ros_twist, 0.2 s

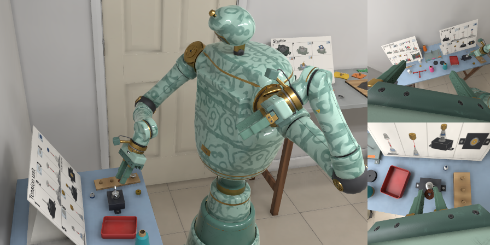R 465 -79 110, 49 2 -87, 5 -100 1, 24. L 321 393 539, 77 -26 -58, -53 -77 -36, 110. Base. Camera 923 1074 1075, -46 -73 -50, -86 50 5

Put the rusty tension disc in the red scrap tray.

right_twist: {linear: {x: 0.034, y: 0.074, z: 0.028}, angular: {x: -0.01, y: -0.04, z: 0.26}}
right_gripper: {position: 0.020}
left_twist: {linear: {x: 0.000, y: 0.000, z: 0.000}, angular: {x: 0.00, y: 0.00, z: 0.00}}
left_gripper: {position: 0.110}
cmd_vel: {linear: {x: 0.000, y: 0.000}, angular: {z: 0.00}}
